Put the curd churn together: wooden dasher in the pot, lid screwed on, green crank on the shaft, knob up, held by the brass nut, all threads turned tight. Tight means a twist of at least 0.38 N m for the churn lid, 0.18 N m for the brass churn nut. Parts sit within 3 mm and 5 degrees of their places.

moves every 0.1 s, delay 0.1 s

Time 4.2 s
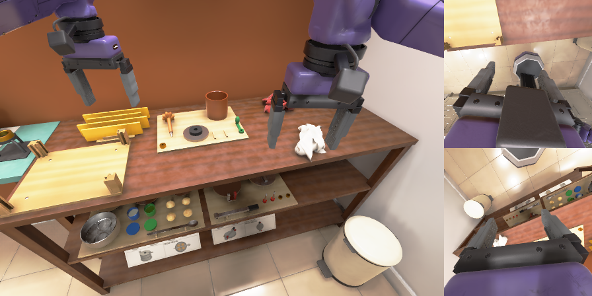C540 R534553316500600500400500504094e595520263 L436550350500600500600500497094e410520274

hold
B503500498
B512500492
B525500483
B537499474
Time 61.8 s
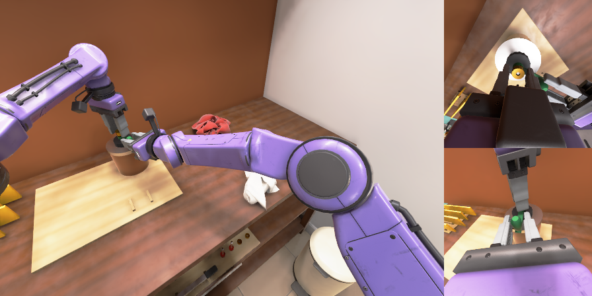C540 R426590367419526552554499584027e535546293 L414591377500600500596500473036e403549294

L500500500500420500500e506490498
L500500500500419500500
L500500499500419500500
L500499500500419500500e508490499
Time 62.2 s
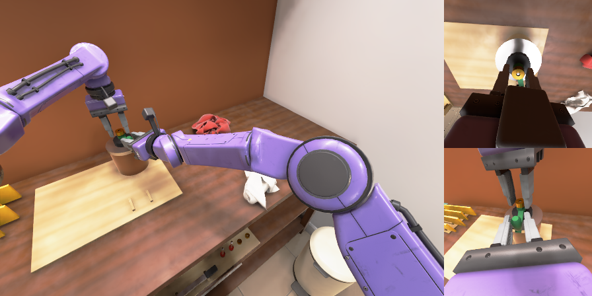C540 R426590367419526552554499584027e535546293 L414591377500600500583500556036e405545294

L500499500500422500500
L501499500500437499500
L500500500500456500464
L500500500500476500500
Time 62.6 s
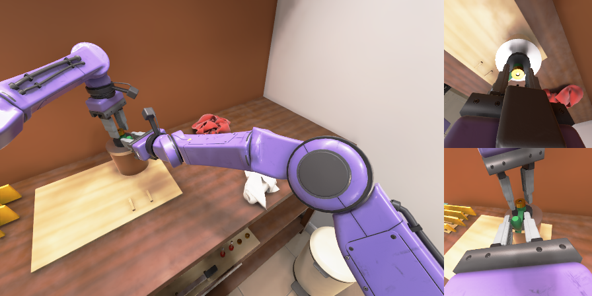C540 R426590367419526552554499584027e535546293 L414591377500600500515500599036e408542294

L500500500500489500500
hold
hold
hold
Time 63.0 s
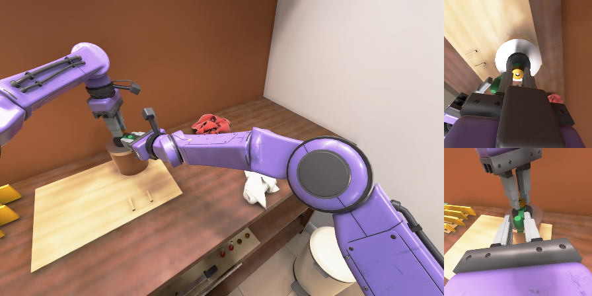C540 R426590367419526552554499584027e535546293 L414591377500600500494500600023e409541293

hold
hold
L501500500
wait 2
L501501500500524500500
L501501500500548500500e492508501
L501501500500569500500
L500501500500577500500
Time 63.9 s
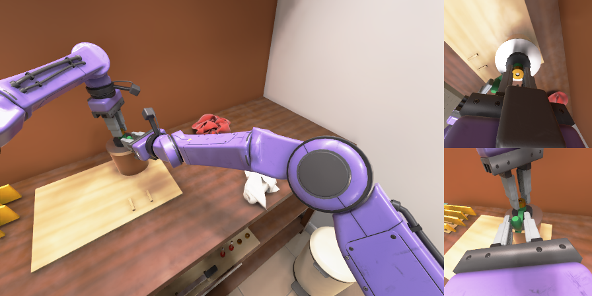C540 R426590367419526552554499584027e535546293 L414591377499600500511500599023e408542293

L500501499500580500500
L500501499500581500500e491513502
L500501500500581500500
L500501500500581500500
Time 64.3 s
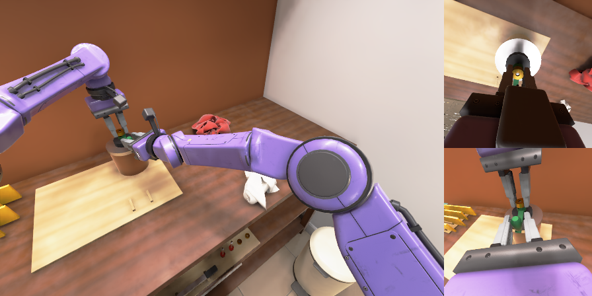C540 R426590367419526552554499584027e534546293 L414591377499600500581500559023e405545294

L500501500500581500500
L500501499500581500500e492514503
L500501500500581500500
L500501500500581500500
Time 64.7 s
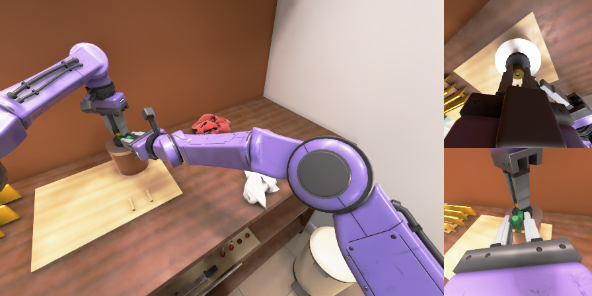C540 R426590367419526552554499584027e535546293 L414591377500600501597501477023e404548295

L500501500499581500500
L500501499499581500500e498513504
L501501499500581500500
L500501499500581500500
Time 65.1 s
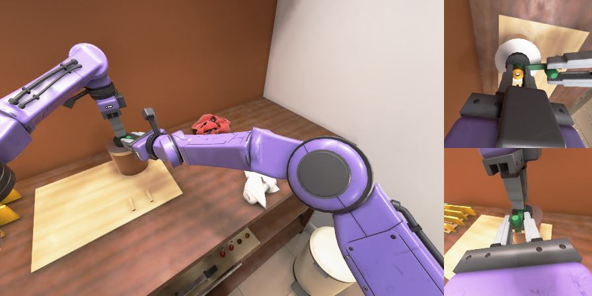C540 R426590367419526552554499584027e535546293 L414591377500600500546500411023e402552295

L500501499500581500500e498514504
L500501500500581500500
L500501500500581500500
L500501500500580500500
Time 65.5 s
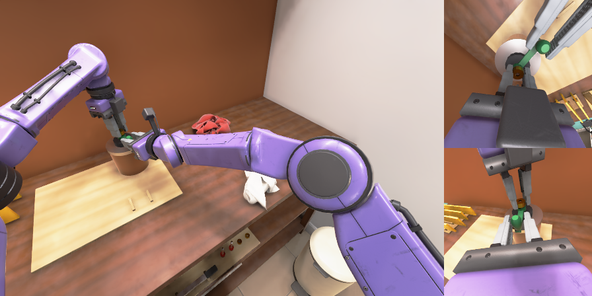C540 R426590367419526552554499584027e535546293 L414591377500600500462500408023e401556296

L500501500500580500500e501513505
L500501500500581500500
L500501500500581500500
L500501500500581500500e502514504
